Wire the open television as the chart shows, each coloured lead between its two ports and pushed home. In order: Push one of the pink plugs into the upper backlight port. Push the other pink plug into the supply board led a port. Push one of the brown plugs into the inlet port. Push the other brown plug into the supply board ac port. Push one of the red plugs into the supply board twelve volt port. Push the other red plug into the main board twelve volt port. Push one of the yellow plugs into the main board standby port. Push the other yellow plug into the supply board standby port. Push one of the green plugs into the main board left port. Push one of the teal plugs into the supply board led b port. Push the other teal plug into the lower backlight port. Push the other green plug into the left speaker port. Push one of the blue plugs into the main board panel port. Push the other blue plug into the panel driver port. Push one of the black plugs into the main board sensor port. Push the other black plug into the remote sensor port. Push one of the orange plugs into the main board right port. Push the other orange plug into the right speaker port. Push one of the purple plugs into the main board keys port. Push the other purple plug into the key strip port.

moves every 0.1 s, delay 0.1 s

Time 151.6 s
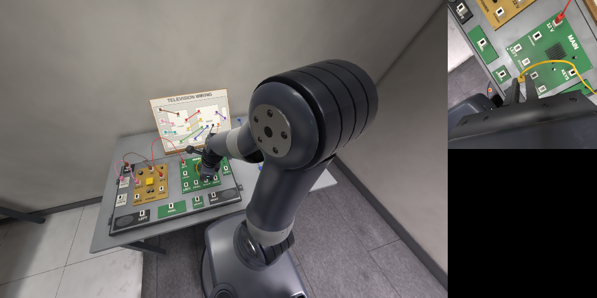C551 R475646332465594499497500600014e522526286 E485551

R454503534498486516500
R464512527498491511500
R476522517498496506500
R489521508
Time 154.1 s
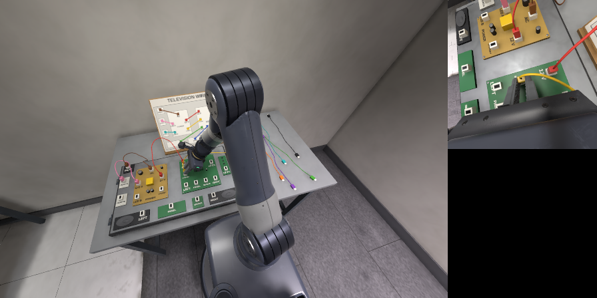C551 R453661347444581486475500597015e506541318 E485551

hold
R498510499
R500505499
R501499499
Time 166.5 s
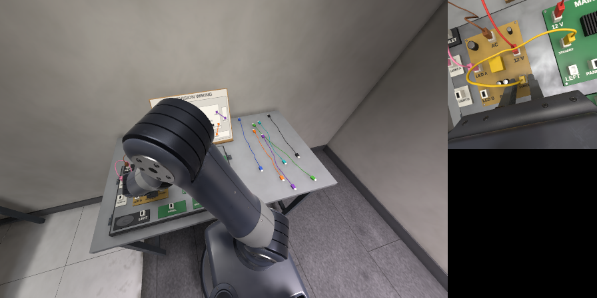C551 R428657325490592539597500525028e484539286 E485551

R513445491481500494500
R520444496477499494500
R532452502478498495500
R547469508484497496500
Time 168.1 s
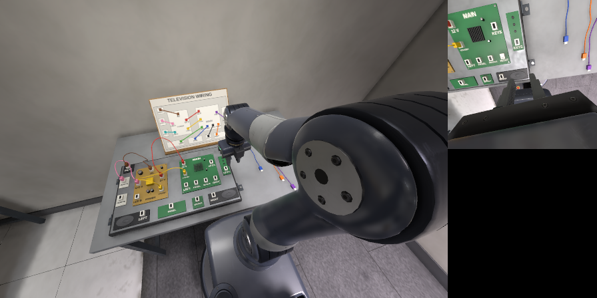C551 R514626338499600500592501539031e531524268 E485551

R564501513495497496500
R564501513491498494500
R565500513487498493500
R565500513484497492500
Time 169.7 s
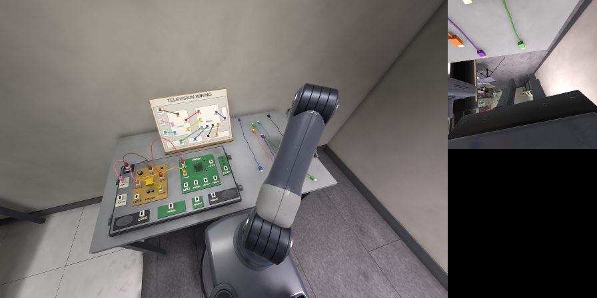C551 R611650356541562433585501552031e559557334 E485551

R510540496498499497500
R506524496499499499500
R503511497
hold
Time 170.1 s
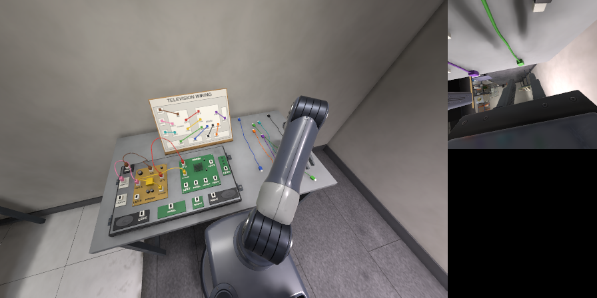C551 R615665355543557430585500553031e564571342 E485551

hold
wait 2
R499500499
R498500498
hold
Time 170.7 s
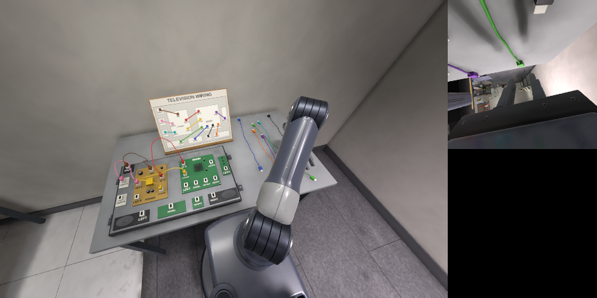C551 R615666355543557430585500553031e564571343 E485551

hold
R500499499
hold
R501501498
R506509490500497500500
R512518483500494500500
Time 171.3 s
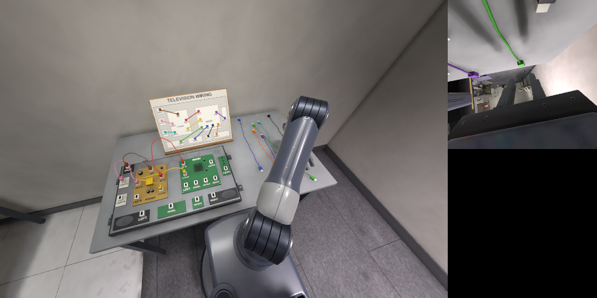C551 R615666354543557430585500553031e565571342 E485551

R512522483501494500500
R508521487501496500500
R505516492
R503512495
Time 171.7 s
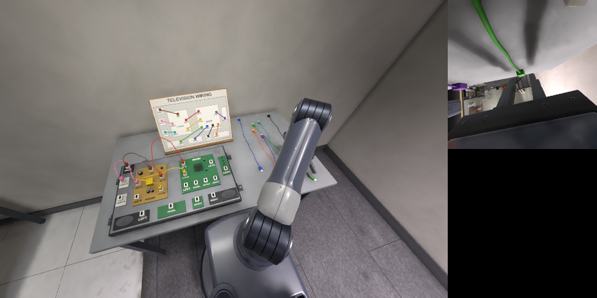C551 R619675348548558434581500559031e568573342 E485551

R501506497
hold
R500502499500500500468
hold
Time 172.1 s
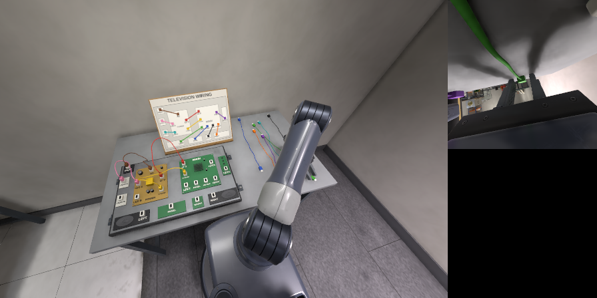C551 R620678347549557434580500559032e569575343 E485551

hold
hold
hold
hold
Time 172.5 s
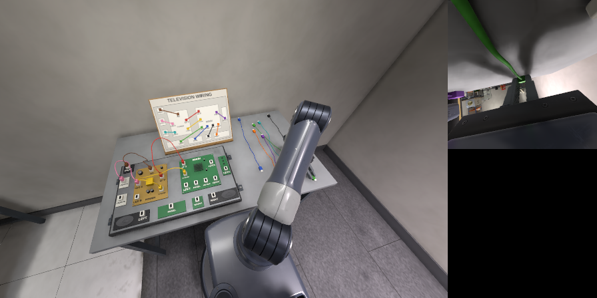C551 R620678347549557434580499559014e569575343 E485551

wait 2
R500489498
R498473498501500501500
R493454498502498502500
R487445500503496503500
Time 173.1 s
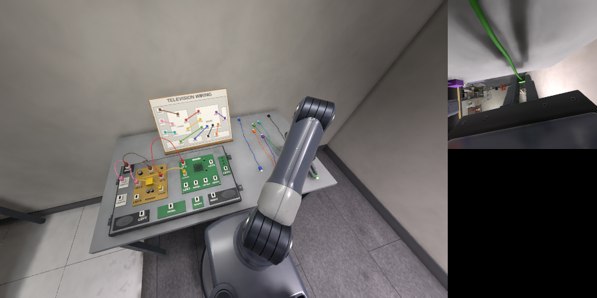C551 R619670346549558435580500560014e567570340 E485551

R477445505506494505500
R467454512509492508500
R456469522511489510500
R448485528511488512500
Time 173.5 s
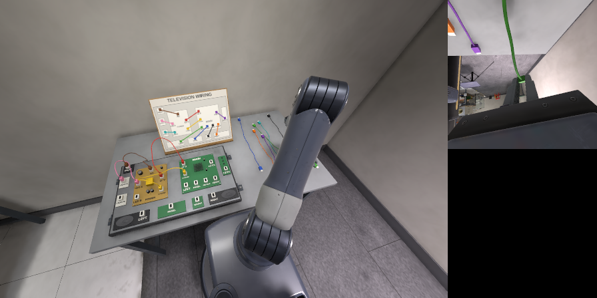C551 R608648351549570448573500569014e557550328 E485551

R442495523511488513500
R438499513511487514500
R437500497511487515500
R439501483510487515500
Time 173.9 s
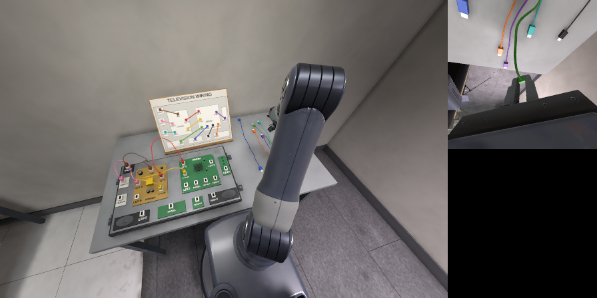C551 R582646359543585470558500582014e543539318 E485551

R442501472509487516500
R445501466508488516500
R446501463507488517500
R445500463506487517500
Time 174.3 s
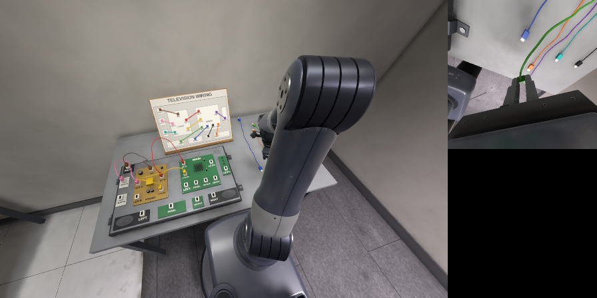C551 R557646347526596489541499591014e535529299 E485551

R445500463505487518500
R445501463505487518500
R442501466504487518500
R441500470502487519500
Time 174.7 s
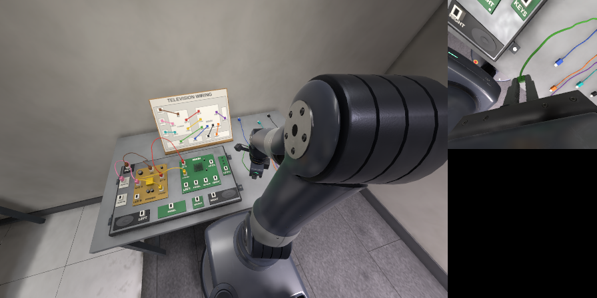C551 R532646331502600501521499598014e531524277 E485551

R437500478501486519500
R434500487501486519500
R433500497500486520500
R433500504499487520500
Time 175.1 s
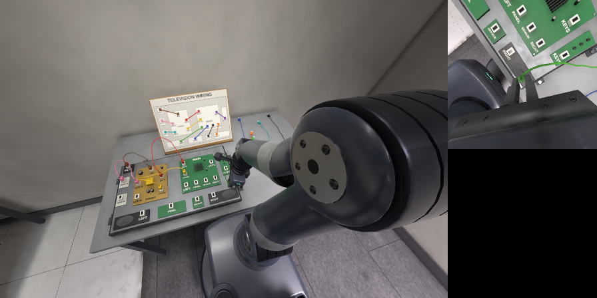C551 R504646323475597501500500600014e531524269 E485551

R433500510498487519500
R434499513498487518500
R435500515497490515500
R438503514497492511500
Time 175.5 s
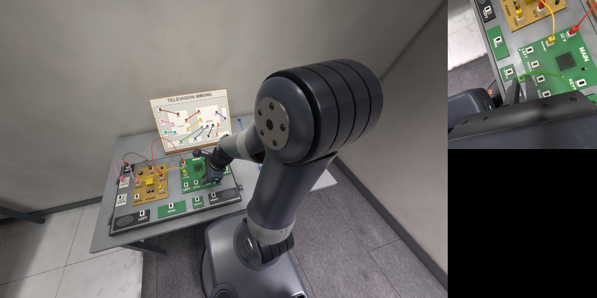C551 R475646327452587491481500598014e525526285 E485551

R452513510498495507500
R468522506499498504500
R484521503
R496515502500500501500
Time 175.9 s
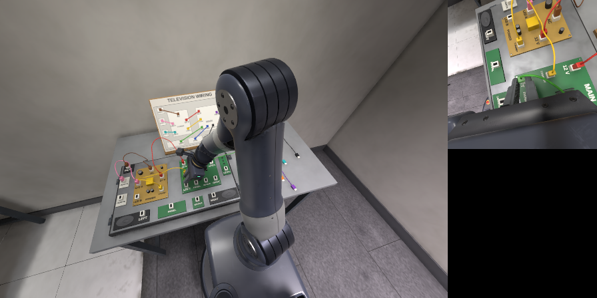C551 R457652330445582485474500597014e513531300 E485551

R501507501
hold
hold
hold
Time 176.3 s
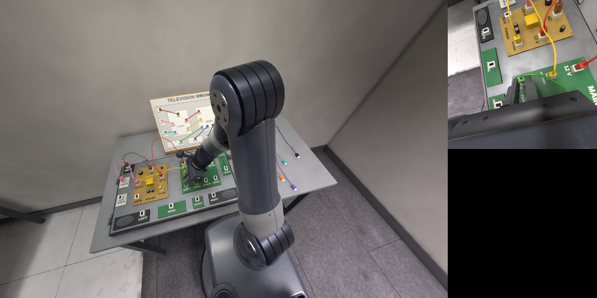C551 R456655331445582485474500597014e510533304 E485551

hold
hold
R501500500
hold
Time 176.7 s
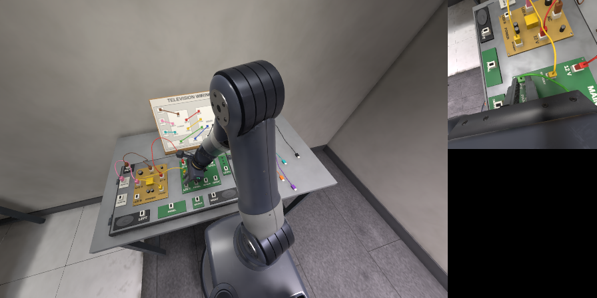C551 R456655331445582485474500597014e510533304 E485551

hold
hold
R502504500
R503509500
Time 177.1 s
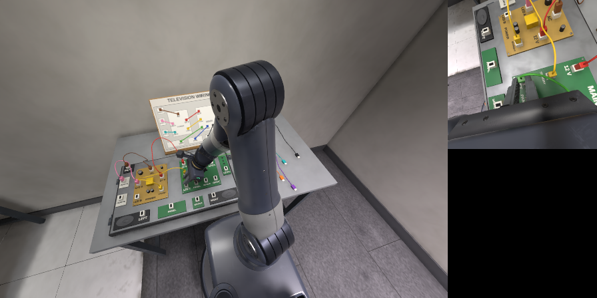C551 R456655331445582485474500597014e510533305 E485551

R502509500
R501507500
R501508500
R501509500
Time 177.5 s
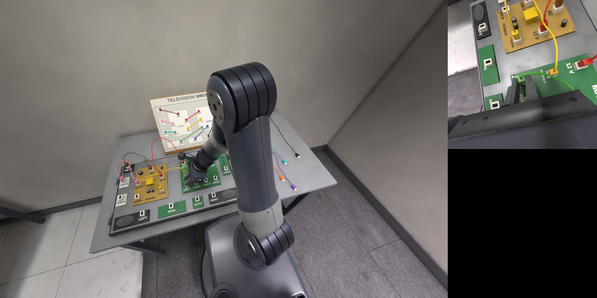C551 R457659331445582485474500597014e509535308 E485551

hold
hold
R501505500
hold
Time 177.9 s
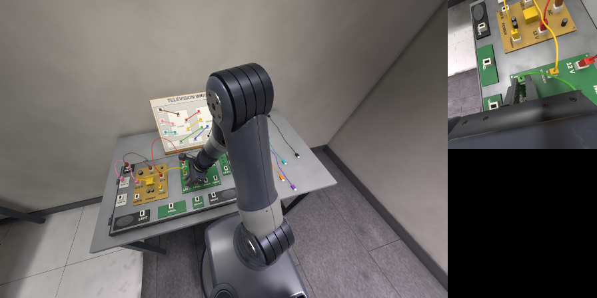C551 R457660331444581485474500597014e508536309 E485551

hold
hold
hold
R500508499
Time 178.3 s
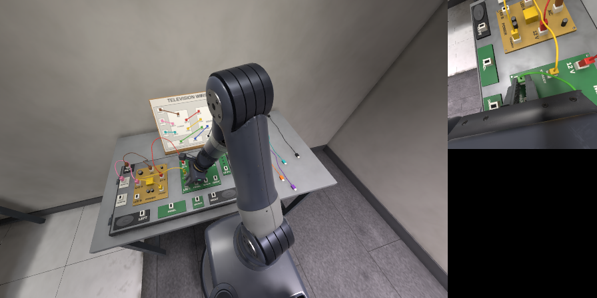C551 R457660331444581485474500597014e508536310 E485551

R499512499
R499514499
R498513499
hold
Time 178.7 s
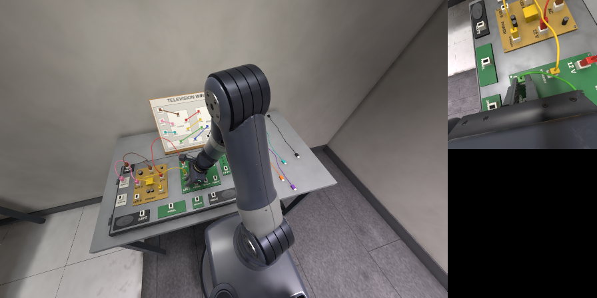C551 R456662331443581485474500597014e507537311 E485551

R499511499
R500506499
R501500499
R502499499
hold
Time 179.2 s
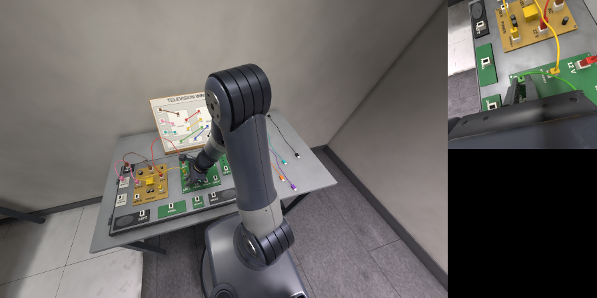C551 R457661331444582486475500597014e507536310 E485551

hold
R502499500500500500512
hold
hold
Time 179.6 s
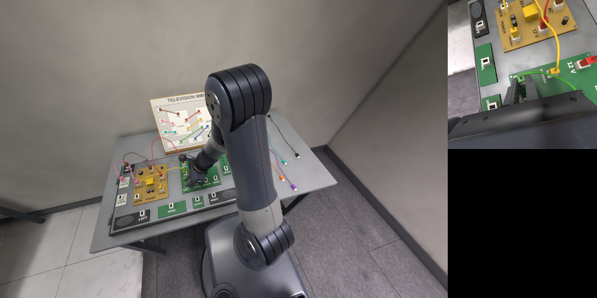C551 R457661331444582486475499597020e507536310 E485551

hold
R503494500
R508485501
R513472503500500500505
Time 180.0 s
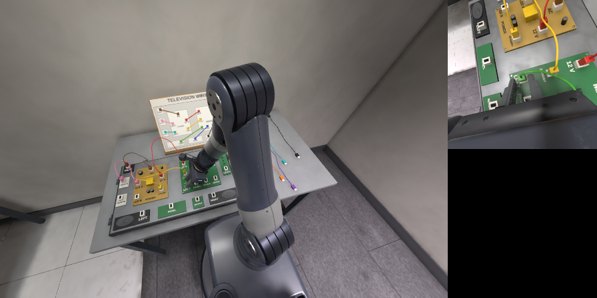C551 R458659331444582486475500597026e508536309 E485551

R516460504
R515452504
R511450502
R506452501
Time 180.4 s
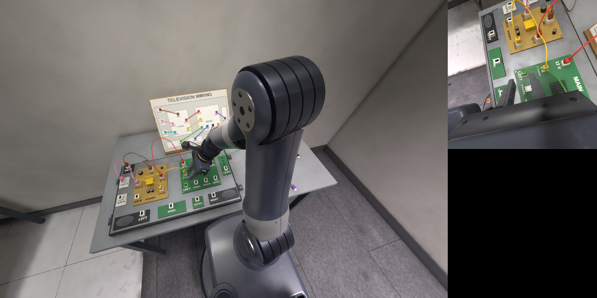C551 R464641333444582486475499597031e518529296 E485551

R503457500
R501467500
R500480500
R500490500
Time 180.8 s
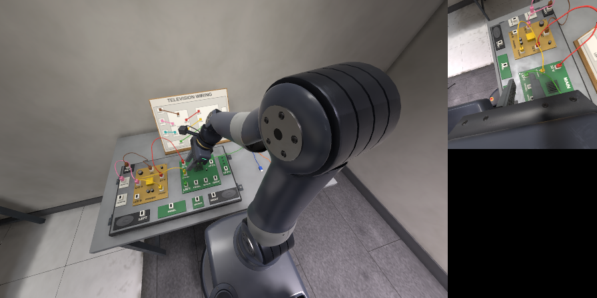C551 R465625333445582486475499597031e526525281 E485551

hold
hold
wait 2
B500501500
B500510500
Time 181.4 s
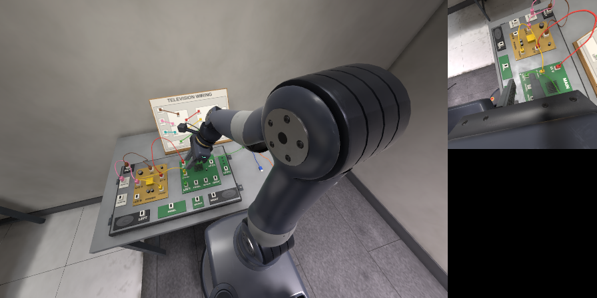C551 R465623333444582486475500597031e526525280 E485551

B500524499
B500539499
B501548499
B501550499
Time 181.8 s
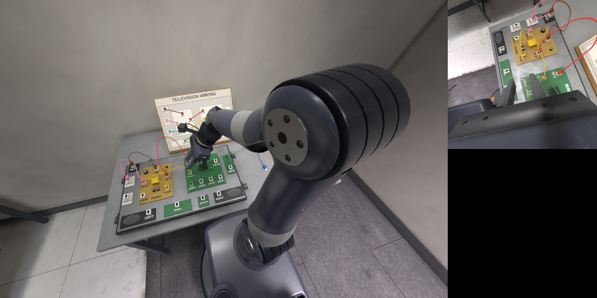C551 R465623333444582486475500597031e525525280 E485551

B500543499
B500530499
B500515499
hold
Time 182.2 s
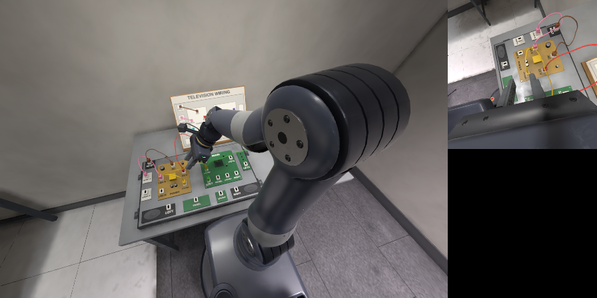C551 R465623333445582486475500597031e527525280 E485551

hold
hold
hold
hold
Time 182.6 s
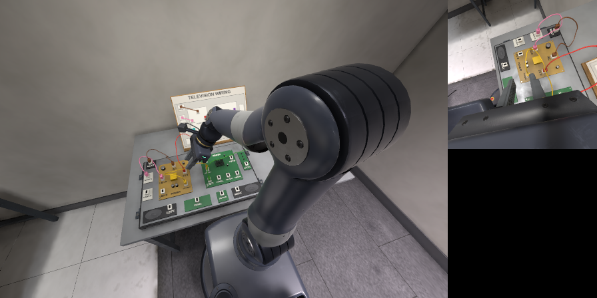C551 R465623333444582486475500597031e526525280 E485551

hold
R505488504501501501500
R511476509502503501500
R524474521503512501500
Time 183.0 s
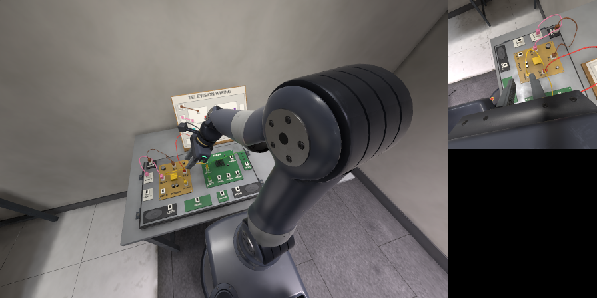C551 R466621334444582486475499597031e527525279 E485551

R536479533502522502500
R539487536498527503500
R536495533494528502500
R532499530491528502500
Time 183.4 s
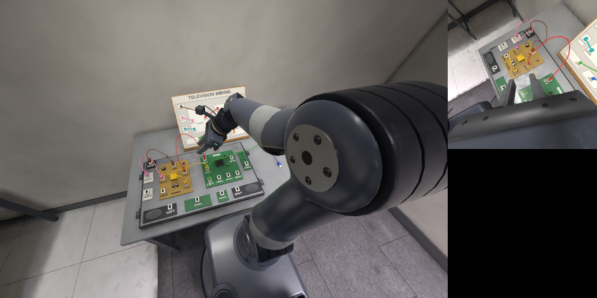C551 R479612346440580504503498600031e530524272 E485551

R529500527490527503500
R528501526490528504500
R527501525490528505500
R527500525490527506500
